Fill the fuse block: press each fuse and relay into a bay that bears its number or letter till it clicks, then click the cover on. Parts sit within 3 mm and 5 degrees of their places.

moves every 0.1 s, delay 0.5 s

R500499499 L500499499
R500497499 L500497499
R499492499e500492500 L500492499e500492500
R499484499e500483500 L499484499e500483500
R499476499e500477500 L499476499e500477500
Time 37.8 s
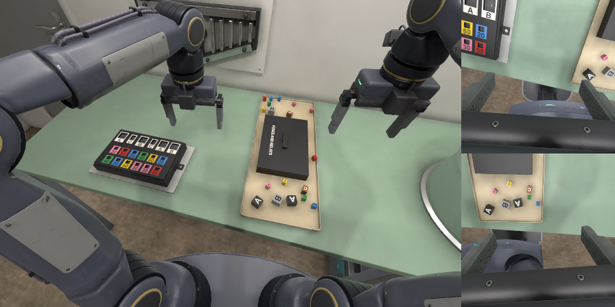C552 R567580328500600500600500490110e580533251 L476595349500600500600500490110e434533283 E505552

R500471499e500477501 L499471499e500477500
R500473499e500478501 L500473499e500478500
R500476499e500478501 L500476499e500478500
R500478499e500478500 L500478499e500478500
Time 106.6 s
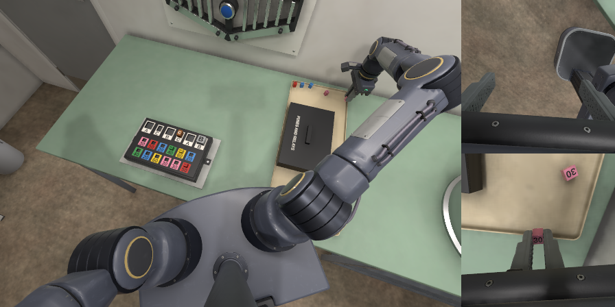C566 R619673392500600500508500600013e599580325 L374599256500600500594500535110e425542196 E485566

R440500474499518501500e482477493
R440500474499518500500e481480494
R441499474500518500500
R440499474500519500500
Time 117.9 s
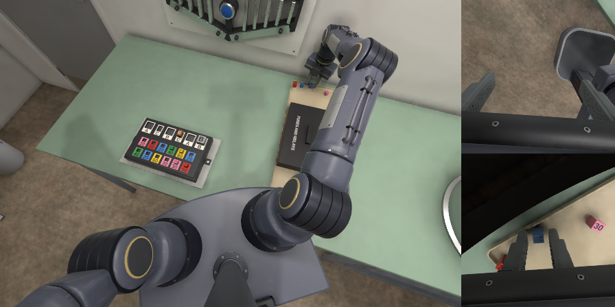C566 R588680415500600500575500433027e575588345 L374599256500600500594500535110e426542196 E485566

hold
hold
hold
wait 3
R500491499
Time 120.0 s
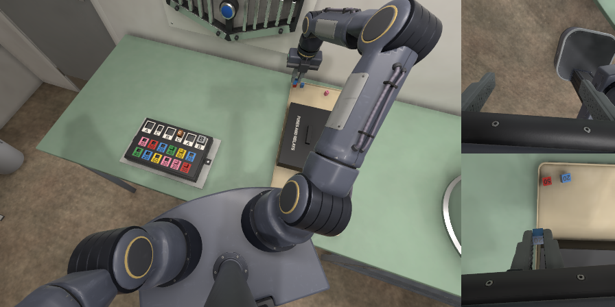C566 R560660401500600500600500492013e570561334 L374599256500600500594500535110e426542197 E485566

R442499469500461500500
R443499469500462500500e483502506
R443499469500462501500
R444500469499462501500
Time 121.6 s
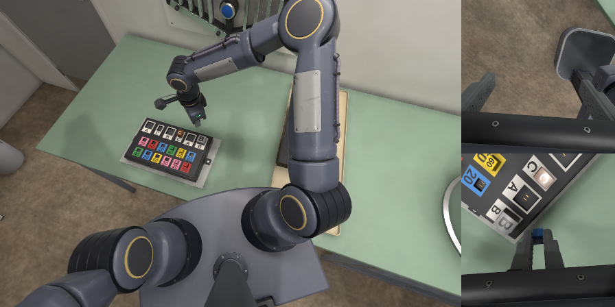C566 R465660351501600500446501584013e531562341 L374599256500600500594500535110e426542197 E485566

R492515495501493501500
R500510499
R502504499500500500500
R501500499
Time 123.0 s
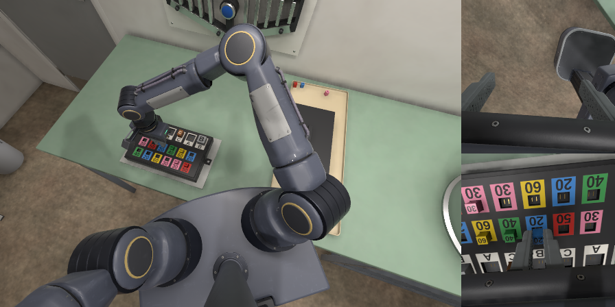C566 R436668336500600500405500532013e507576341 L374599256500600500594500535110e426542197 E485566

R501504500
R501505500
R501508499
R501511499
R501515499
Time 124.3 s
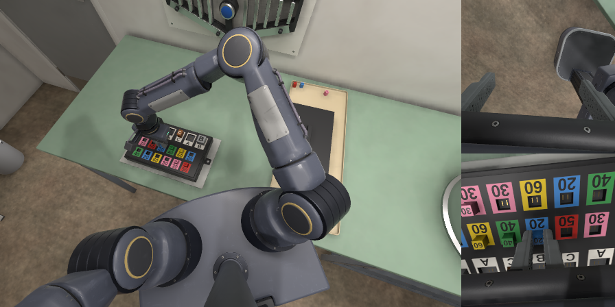C566 R435671337500600501405500532013e505578342 L374599256500600500594500535110e425542197 E485566

hold
R501498499500499500514
hold
hold
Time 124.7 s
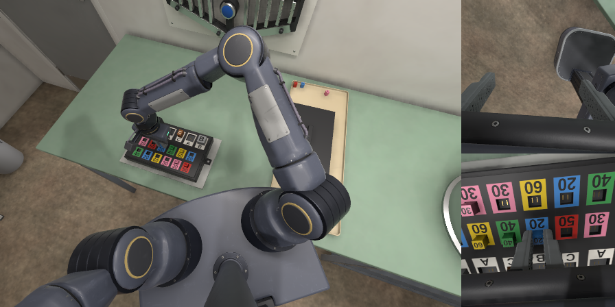C566 R436671336500600500405500532013e506577341 L374599256500600500594500535110e426542197 E485566

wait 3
R501497500
R501485500
R503472500500501500495
R510468504500506500500
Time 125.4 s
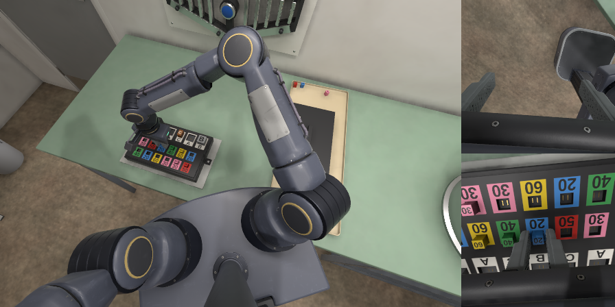C566 R436671336500600500405500531027e506577341 L374599256500600500594500535110e426542196 E485566

R521475510500512500500
R538486520500521500500e536484505
R552495528500528500500
R560501532500533500500
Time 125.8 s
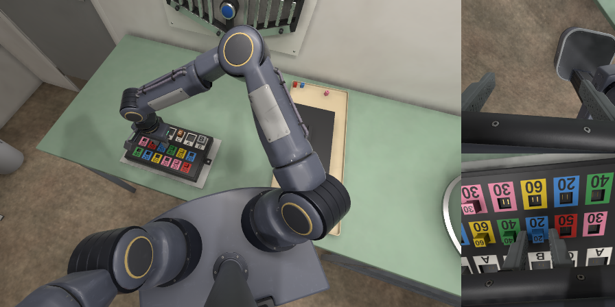C566 R436669336500600500405500531027e507576341 L374599256500600500594500535110e426542196 E485566

R560504532500534500500
R558505531500534500500
R560505532500534500500
R560505532500534500500e541493497
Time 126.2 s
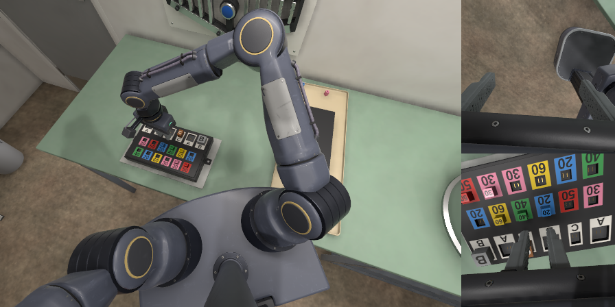C566 R444659341500600500411500546022e516568341 L374599256500600500594500535110e426542197 E485566

R561505533500534500500
R559505532500534500500
R559505532500534500500
R558505531500533500500
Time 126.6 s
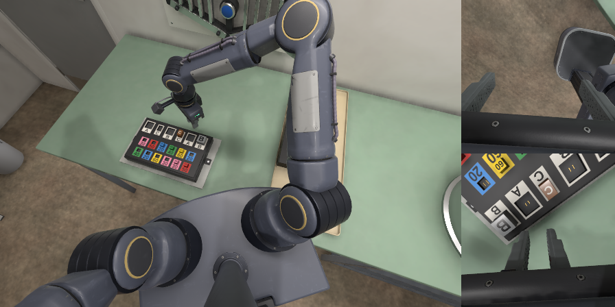C566 R468660354500600500443500582022e534562341 L374599256500600500594500535110e426542197 E485566

R559504532500533500500
R561505532500534499500
R559504532500533500500
R559505532500534500500e521509499
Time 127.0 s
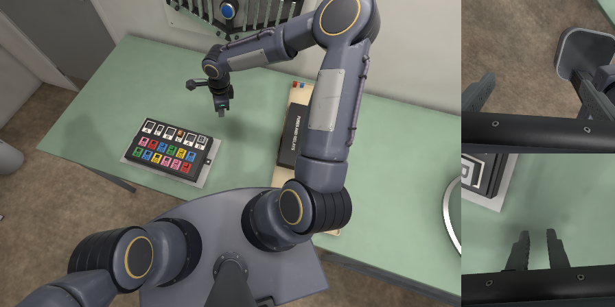C566 R492662368500600500489500599022e550559339 L374599256500600500594500535110e426542197 E485566

R560505532500534500500e520512501
R558505531500533499500e517513503
R559504532501534499500
R558505532501533500500
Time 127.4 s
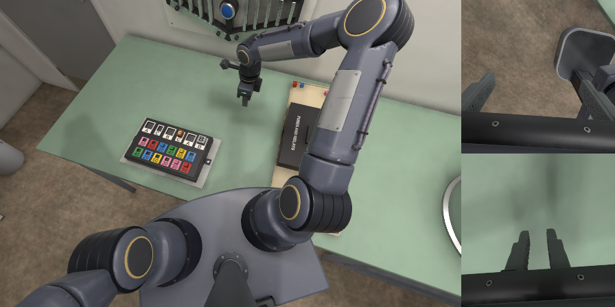C566 R516664381500600500536500593022e561559337 L374599256500600500594500535110e426542197 E485566

R558506532500533500500
R557506531500533500500
R557507530500533499500
R545509524501526499500
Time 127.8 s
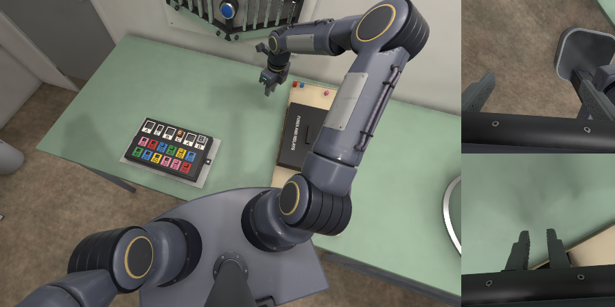C566 R541667395500600499576501566022e569563337 L374599256500600500594500535110e426542196 E485566

R529511516501517500500
R515507507501508500500
R505502502
hold
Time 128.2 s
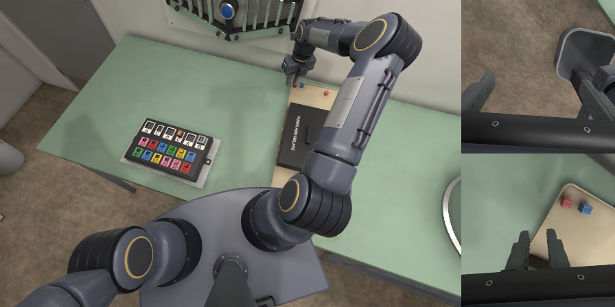C566 R564669408500600499597501523022e573572340 L374599256500600500594500535110e426542196 E485566

hold
R499499499500500500500
R500499499
R500502499
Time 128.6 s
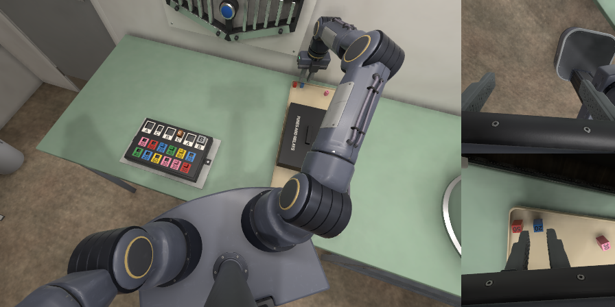C566 R578674415499600500600501496022e575583344 L374599256500600500594500535110e426542196 E485566

R499509500
R499514500
R499515500
R500512500
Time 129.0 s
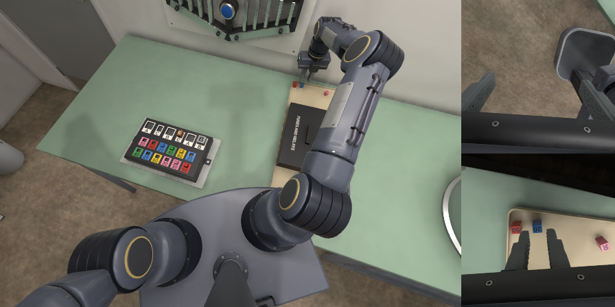C566 R578673415500600500600500496022e575583344 L374599256500600500594500535110e426542196 E485566

R500508499
R500503499
hold
R500500499
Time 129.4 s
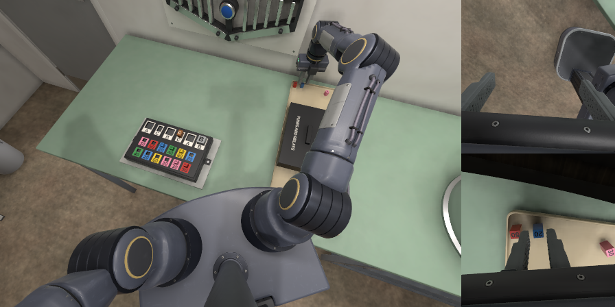C566 R578678416500600500600500496022e574585345 L374599256500600500594500535110e426542196 E485566

hold
hold
hold
hold
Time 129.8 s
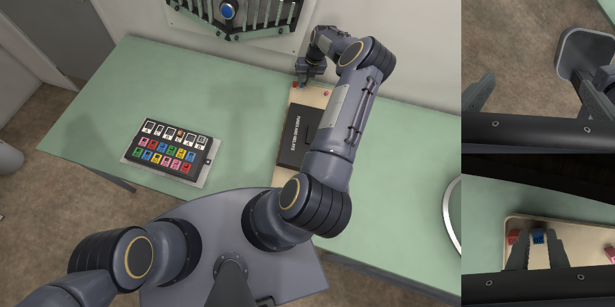C566 R578681416500600500600500496022e574587346 L374599256500600500594500535110e426542196 E485566

R499498499
hold
R499499499
hold
hold
R500499499500500500478
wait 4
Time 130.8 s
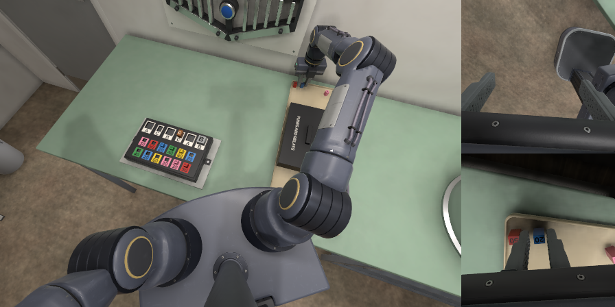C566 R577681416500600500600500496022e574587346 L374599256500600500594500535110e426542196 E485566

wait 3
R500497499
R500484499
R498469498500499500500
R492456493500494500500
R483453486500488500500e501463483
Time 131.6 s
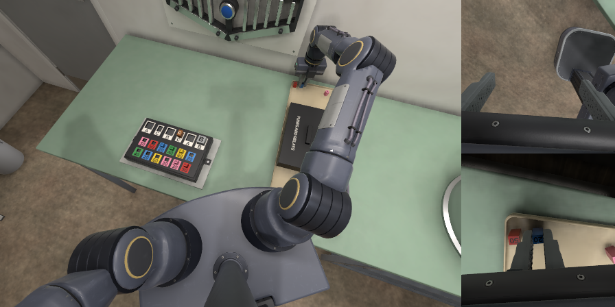C566 R577681416500600500600500496013e574587346 L374599256500600500594500535110e426542196 E485566

R469463475500478500500e501460479
R457480465500469500500e499464480
R450492461500465500500e496469482
R449497460499464500500e495475485
